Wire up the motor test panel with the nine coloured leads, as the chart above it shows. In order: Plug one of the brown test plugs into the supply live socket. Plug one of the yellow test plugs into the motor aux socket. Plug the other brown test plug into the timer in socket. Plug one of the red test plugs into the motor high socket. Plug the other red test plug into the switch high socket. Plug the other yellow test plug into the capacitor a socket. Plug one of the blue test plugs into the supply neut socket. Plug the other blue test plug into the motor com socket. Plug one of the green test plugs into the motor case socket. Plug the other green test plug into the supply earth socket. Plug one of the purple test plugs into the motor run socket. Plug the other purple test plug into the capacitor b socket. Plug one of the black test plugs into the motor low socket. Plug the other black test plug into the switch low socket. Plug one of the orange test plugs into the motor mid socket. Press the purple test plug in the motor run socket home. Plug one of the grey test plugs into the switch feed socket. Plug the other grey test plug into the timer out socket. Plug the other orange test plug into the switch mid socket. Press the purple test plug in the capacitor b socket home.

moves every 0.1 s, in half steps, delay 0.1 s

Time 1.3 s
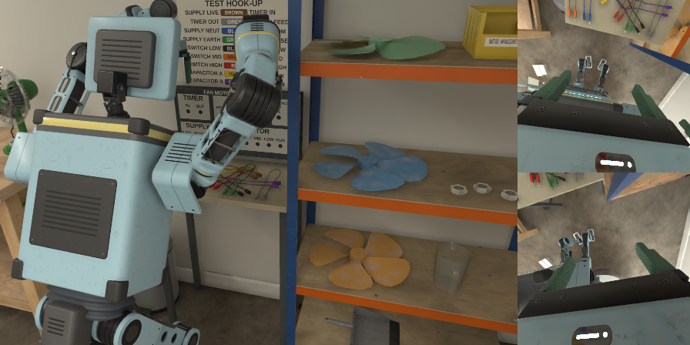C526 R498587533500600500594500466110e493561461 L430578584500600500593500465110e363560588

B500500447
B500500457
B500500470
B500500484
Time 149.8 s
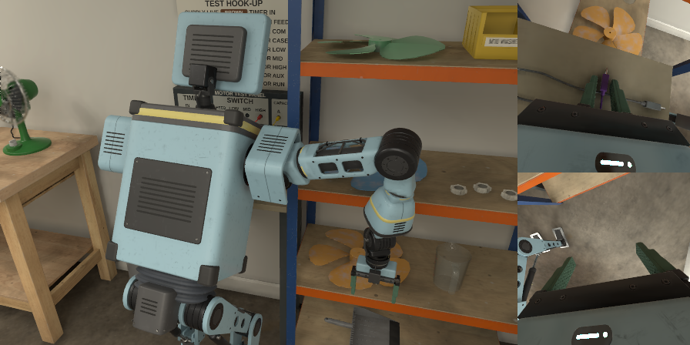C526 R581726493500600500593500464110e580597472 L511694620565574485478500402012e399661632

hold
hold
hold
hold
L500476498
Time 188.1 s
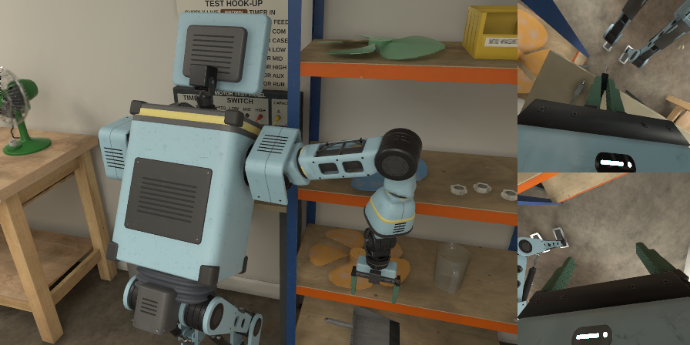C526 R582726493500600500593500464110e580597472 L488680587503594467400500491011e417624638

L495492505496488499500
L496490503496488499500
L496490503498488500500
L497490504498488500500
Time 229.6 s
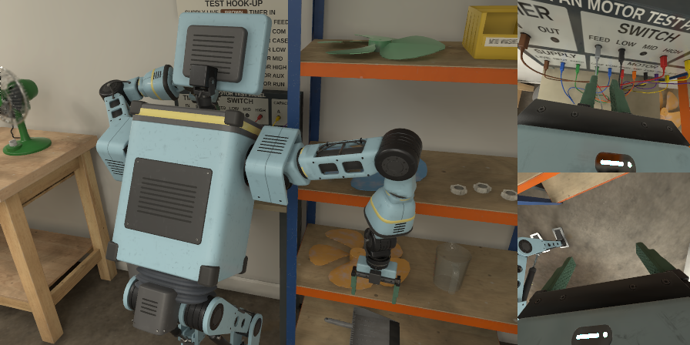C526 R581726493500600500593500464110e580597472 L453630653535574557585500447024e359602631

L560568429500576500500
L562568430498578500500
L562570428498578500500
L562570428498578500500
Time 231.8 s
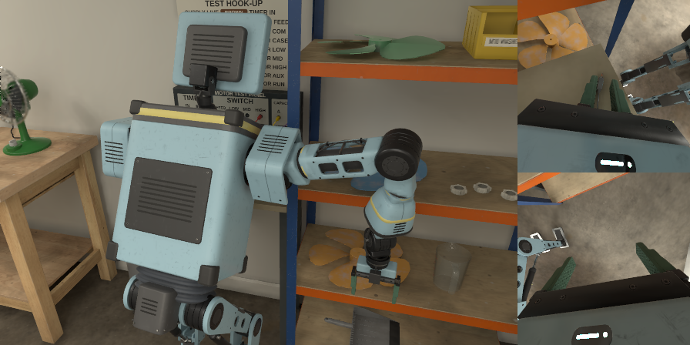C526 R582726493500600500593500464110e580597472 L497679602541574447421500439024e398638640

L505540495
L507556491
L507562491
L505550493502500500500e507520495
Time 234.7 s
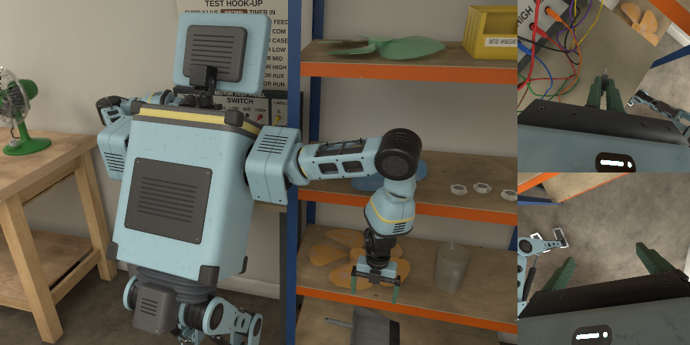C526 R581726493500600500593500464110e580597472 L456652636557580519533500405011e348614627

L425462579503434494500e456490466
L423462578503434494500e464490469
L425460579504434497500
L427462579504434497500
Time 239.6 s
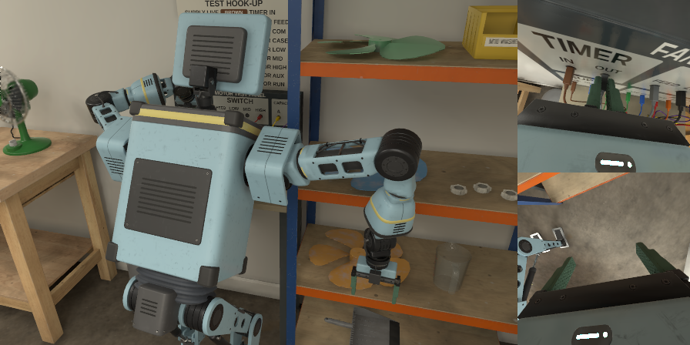C526 R581726492500600500593500464110e580597472 L429637688519574564596499472011e348610626

L498500498
L499500496
hold
hold
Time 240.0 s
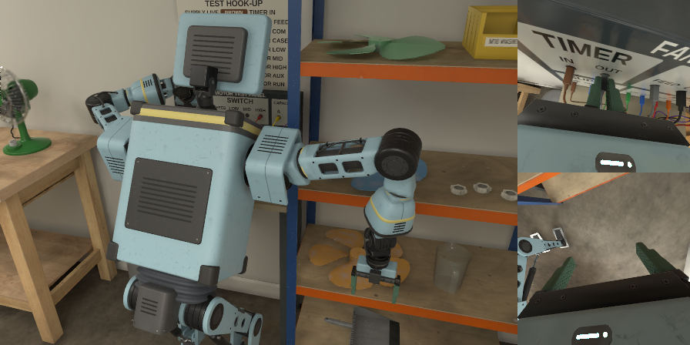C526 R582726493500600500593500464110e580597472 L429637688519573565596499472011e347611625

L500500498500500502513
L499496496
L494480481498500500500
L489462464
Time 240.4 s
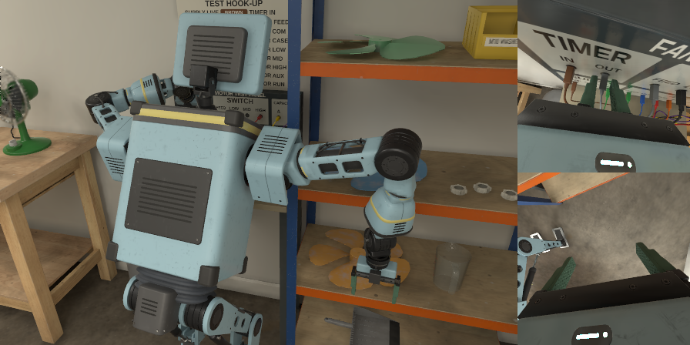C526 R582726493500600500593500464110e580597472 L428634685519574565596499472024e346610625

L484444441e479474479
L478438424500504500500
L469470415500522500500
L465514419500544500500
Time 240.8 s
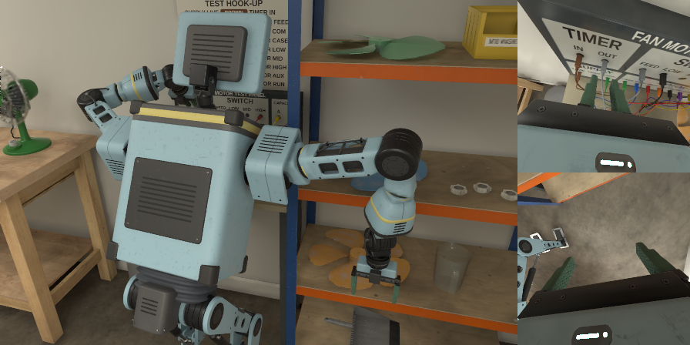C526 R582726492500600500593500464110e580597472 L423625671524573564594500466024e339607618

L466540439498562500500
L469548458498572502500
L474548468500574502500
L476546471500572500500
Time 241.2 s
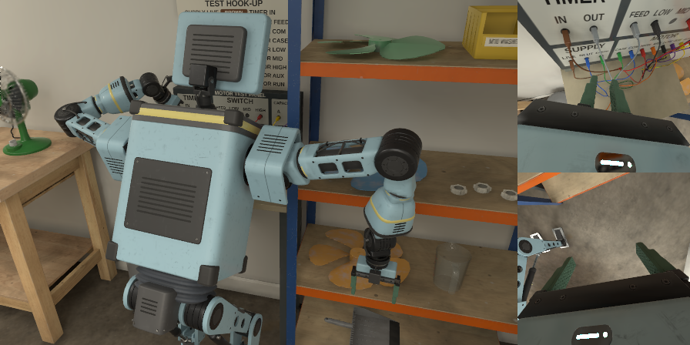C526 R581726493500600500593500464110e580597472 L417634660550574545566500425024e324617603

L474546470498570500500
L474544470500570500500
L474546470500572500500
L474548468500574500500
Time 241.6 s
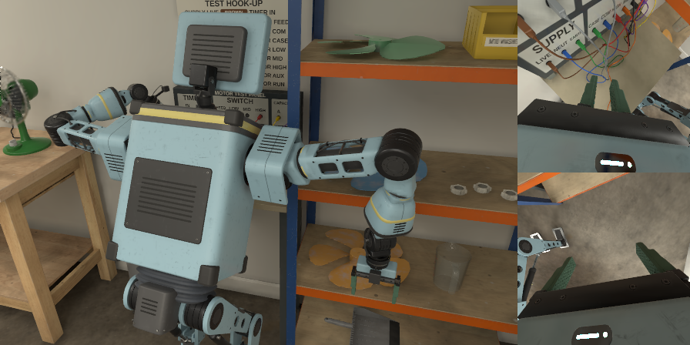C526 R581726493500600500593500464110e580597472 L410645653567574508513500401024e320621596

L470552466500580500500
L469554463502586502500
L469554462502588502500
L468550455502588502500e525498542
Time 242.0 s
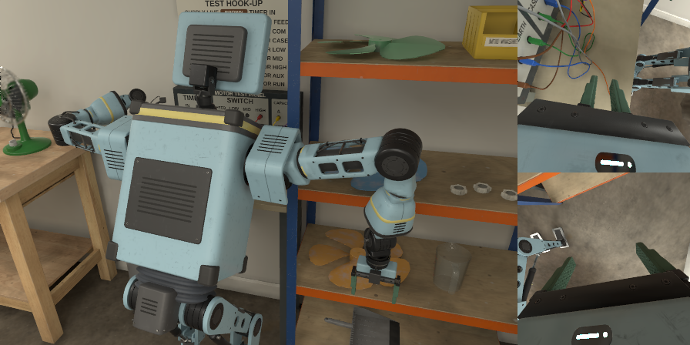C526 R581726493500600500593500464110e580597472 L404655646561575473459500409024e323622601

L463546445502588502500e522498535
L462538438502588502500e520496533
L460534440502588502500
L464528451504590501500
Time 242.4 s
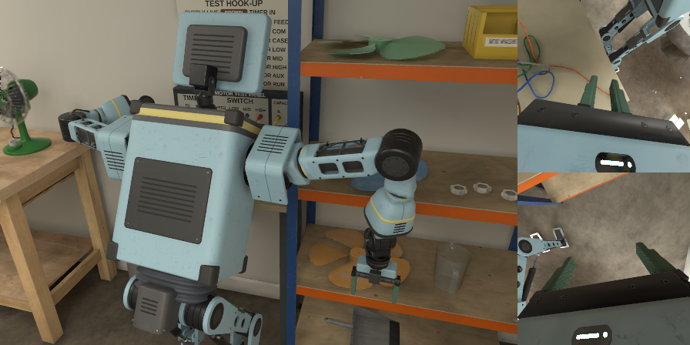C526 R581726493500600500593500464110e580597472 L396664633531576442412500453024e327622608

L467530461504590501500
L471530472504588503500
L474528482504588501500
L478528497504588499500e534502535
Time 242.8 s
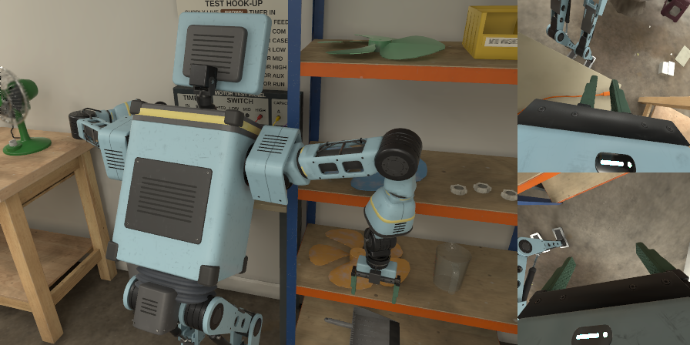C526 R582726493500600500593500464110e580597472 L389671627484578439403501526024e334623615

L482530512504588499500e539494538
L485528522504586499500e536484533
L486526526504584499500e531486526
L489522521503572496500e518490515
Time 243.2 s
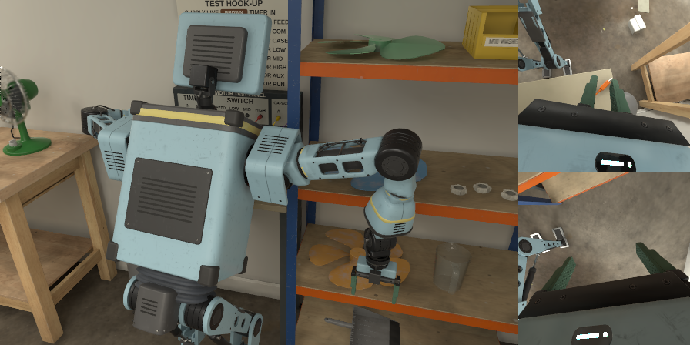C526 R582726493500600500593500464110e580597472 L386676631455579459432500574024e341621622

L491516507500550498500e509488507
L492510499500530498500e500482500
Le498490498
L498500498502504500500
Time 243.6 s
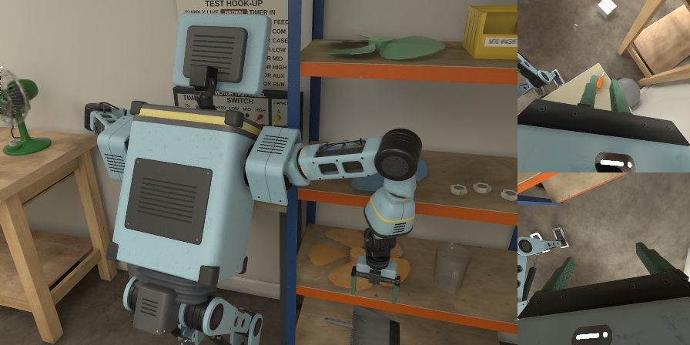C526 R582725493500600500593500464110e580596472 L384679632447580472454500589024e342618623

hold
L500502500500500500500
hold
hold
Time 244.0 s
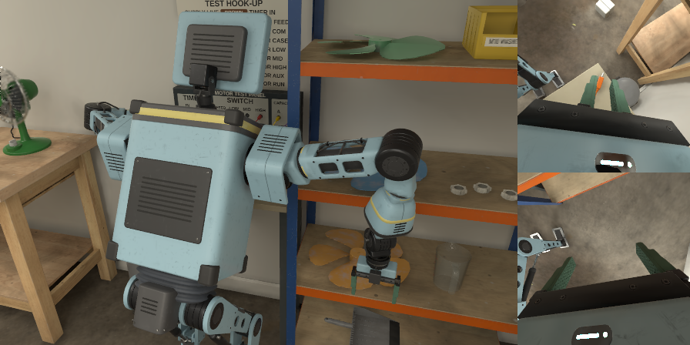C526 R582726493500600500593500464110e580597472 L384679631447580472454500589024e342618623

L500512498497506504500
L501526496497514508500e518496515
L499540496497520510500e528494520
L499548496497522510500e531500522
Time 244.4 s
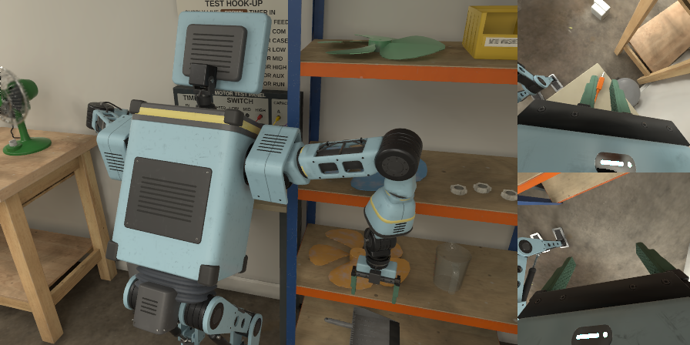C526 R582726493500600500593500464110e580597472 L384684631441577476462500593024e346618626

L497546496497516508500
L496538499
L498528500500502500500
L498522498
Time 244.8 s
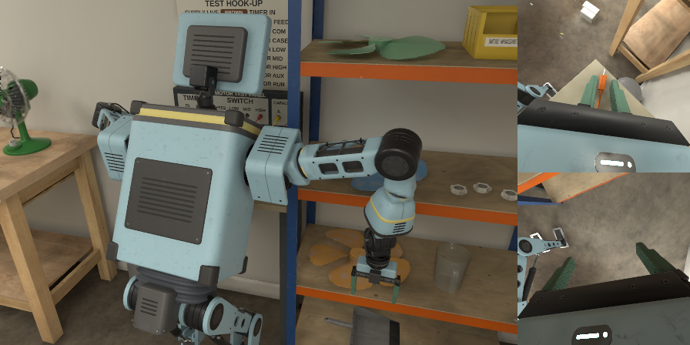C526 R581726493500600500593500464110e580597472 L384693630436574479469500595024e350621628

L500512500
hold
hold
L500500500500500500476
hold
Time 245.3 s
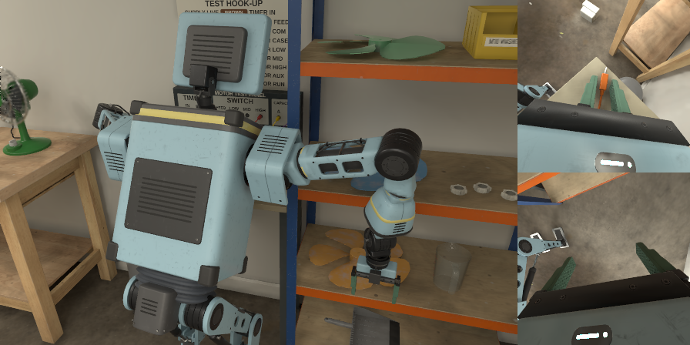C526 R582726493500600500593500464110e580597472 L384694630436574479469500595024e350621628

hold
hold
hold
hold
L500476500
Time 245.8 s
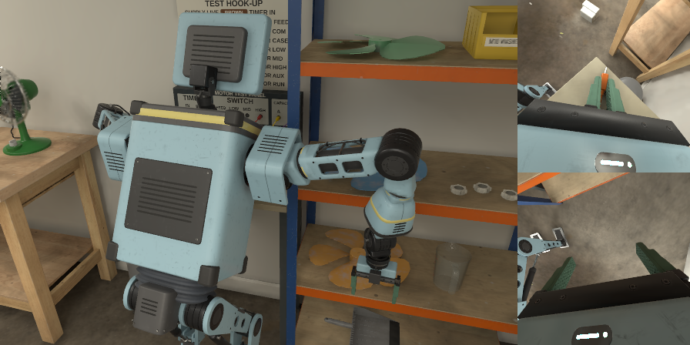C526 R582726493500600500593500464110e580597472 L384694630436574479469500595011e350621628

L504450501500496500500
L516426502500480500500
L530416500500460500500e504464501
L542430486500438500500e506472501
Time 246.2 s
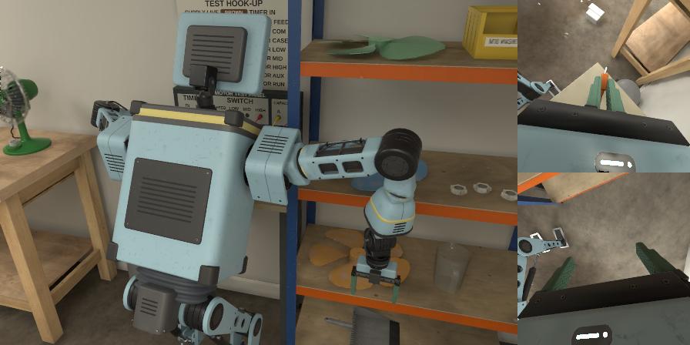C526 R581726493500600500593500464110e580597472 L387680630441575471455500590011e349616627

L549454468500422502500e498488500
L550468460498414502500e487496492
Re500498500 L553470463498414500500e476496483
L558468473500414498500e471496478
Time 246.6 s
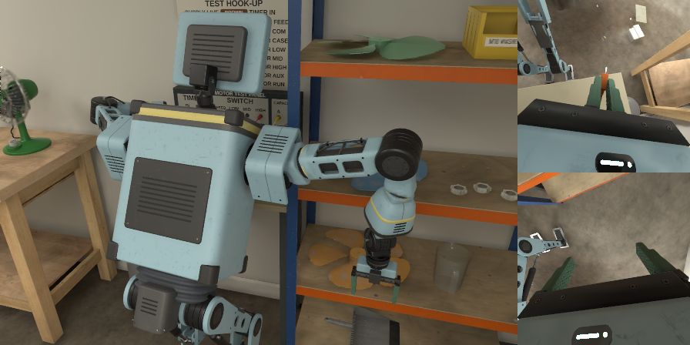C526 R582726493500600500593500464110e580597472 L398671623468574442412500548011e347613626

L560468486500414500500e471500478
L564468503500414500500e473498478
L569470515500414500500e471496476
L571470526500414498500e477496479
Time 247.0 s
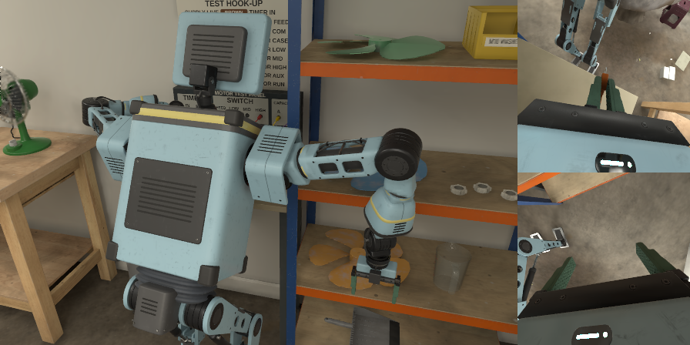C526 R582726493500600500593500464110e580597472 L414663623514575435402500478011e341613621

L574470536500414500500e478500481
L576468549500414500500e486496486
L581470559500414500500e491492491
L584470568502414498500e499486496
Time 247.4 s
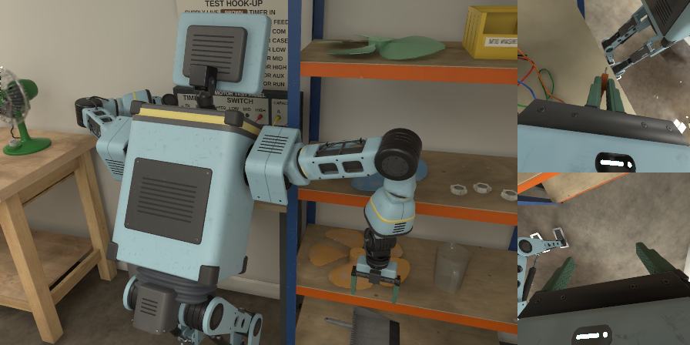C526 R581726493500600500593500464110e580597472 L431656634550574456435499424011e338612618

L581472569502416498500e506480501
L573472554502422500500e508474501
L566472537502426500500e510464499
L555476524502434500500e510456497
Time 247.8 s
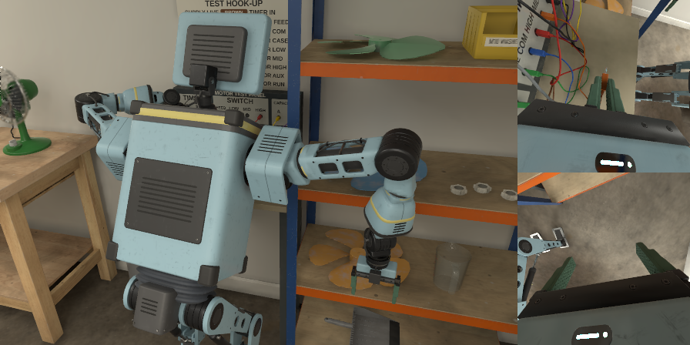C526 R582726493500600500593500464110e580597472 L444651644565575487481499402011e339606618

L545480514502444500500e516450498
L539482509502450500500e524450501
L537482509502450500500e529456506
L537484509500452500500e537466513
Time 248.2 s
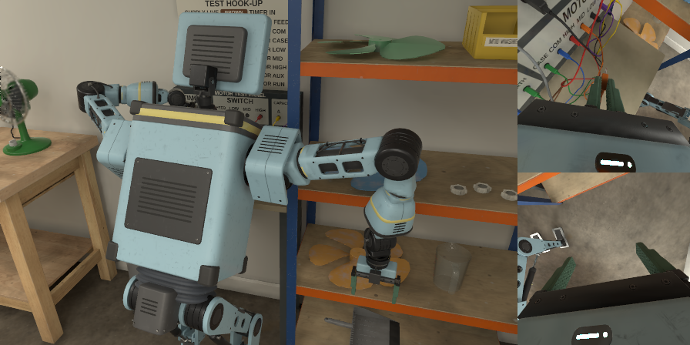C526 R581726493500600500593500464110e580597472 L454647647565575514521500402011e344596619

L537484509500452500500e542474520
L537482509500452500500e549484527
L541480512500448500500e562484533
L547478512500440498500e583488539
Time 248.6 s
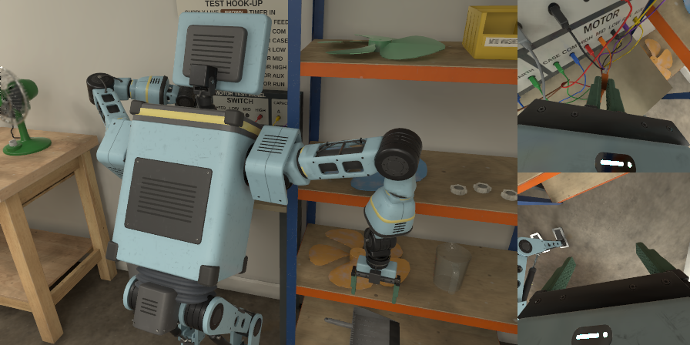C526 R581726493500600500593500464110e580597472 L463642650553575539559501419011e355591624

L553476513500434498500e603492544
L558474518500426500500
L563474527500422500500
L557484544502438500500
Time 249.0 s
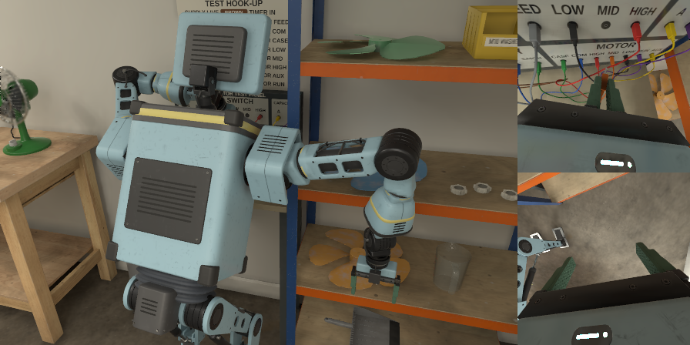C526 R581726493500600500593500464110e580597472 L474637653530575560589500455011e383586631

L544498560502462498500
L526506560500482498500e544506504
L514508546
L507504525
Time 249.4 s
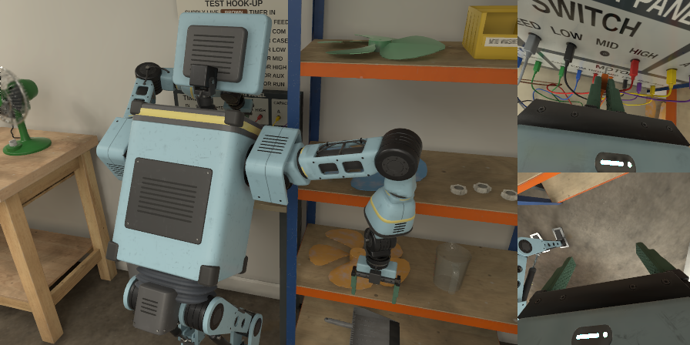C526 R581726493500600500593500464110e580597472 L481638665518574564596500472011e395586632

L503504510
L501502504
hold
hold
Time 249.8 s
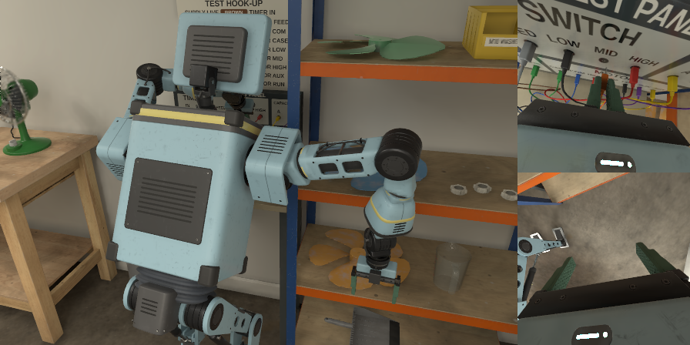C526 R582726493500600500593500464110e580597472 L482638666519574564596500472011e395587632

hold
hold
hold
hold
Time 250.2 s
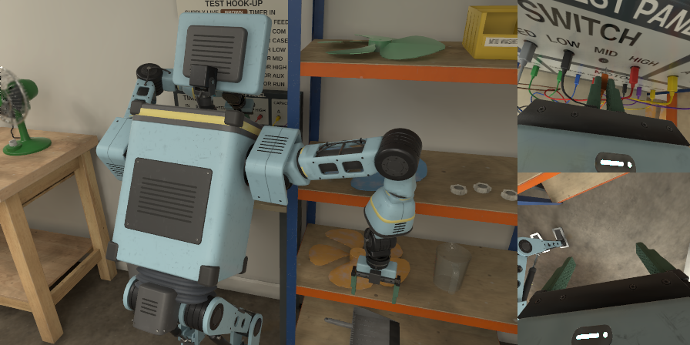C526 R582726493500600500593500464110e580597472 L482638666519574564596500472011e395587633

hold
hold
hold
hold
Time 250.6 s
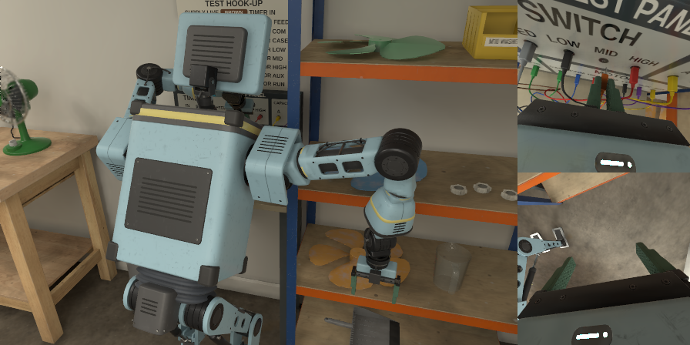C526 R582726493500600500593500464110e580597472 L482638666519574564596500472011e395587633

hold
hold
L498498502
L496496501
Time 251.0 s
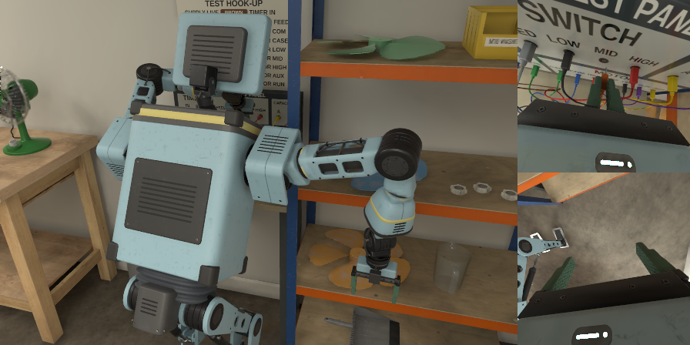C526 R582726493500600500593500464110e580597472 L482638666519574564596500472011e395587633

L496496501
L496496503
L496494503
L494494503
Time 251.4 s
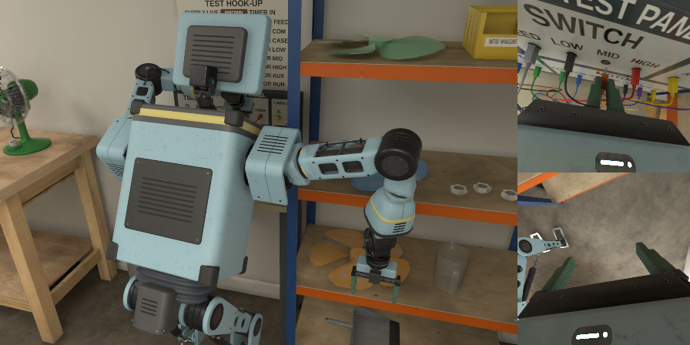C526 R582726493500600500593500464110e580597472 L480637667519574564596500472011e394586632

L497496506
L501498508
L503500510
L503500510
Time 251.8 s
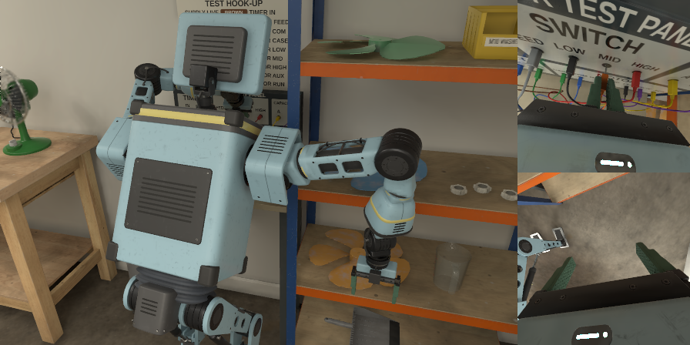C526 R582726493500600500593500464110e580597472 L480637669519574564596500472011e394587633

L503500510
L503500508
L503500510
L504500515
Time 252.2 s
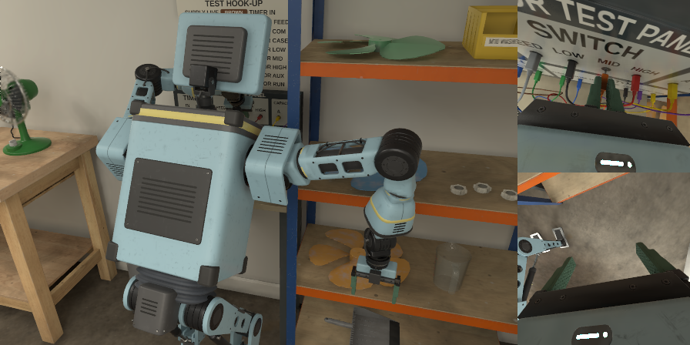C526 R581726492500600500593500464110e580597472 L481636670519575564596500472011e394587633

L504502517
L504502515
L506502517
L505502521
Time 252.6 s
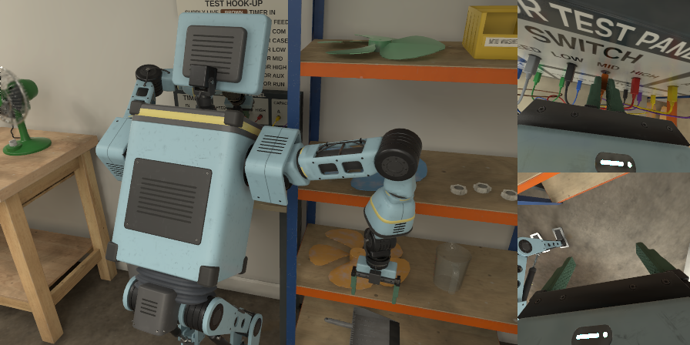C526 R581726492500600500593500464110e580597472 L481636671518575563596500472011e395588633

L505502521
hold
hold
hold
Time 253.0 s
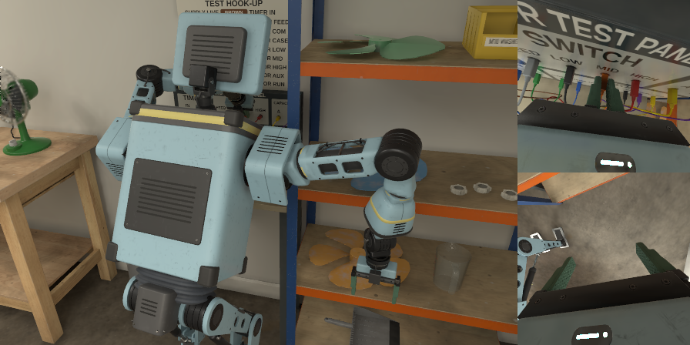C526 R581726492500600500593500464110e580597472 L481636672518575563596500472011e395588633

hold
hold
L501502506
L498502500
L498500498
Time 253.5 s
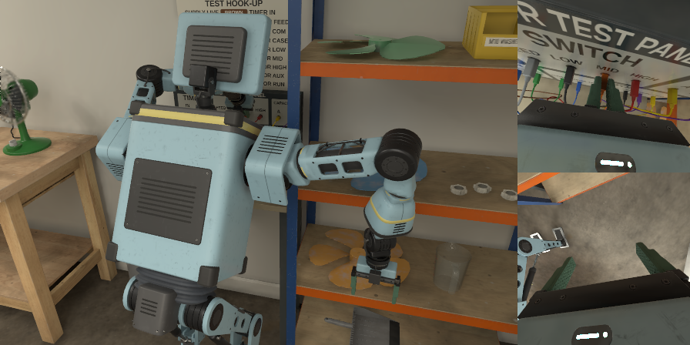C526 R581726492500600500593500464110e580597472 L481637672519575564596500472011e395588633

hold
hold
L500500498500500502513
L499498496e503490496
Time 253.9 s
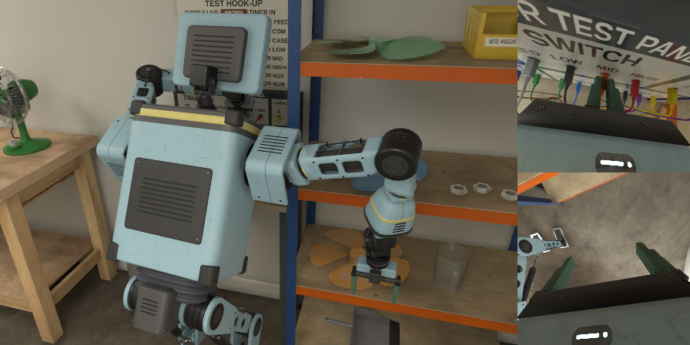C526 R582726493500600500593500464110e580597472 L481637672519574564596500472018e395588633

L494482483e495482491
L491462464e486472486
L484444441
L480434423e480476487
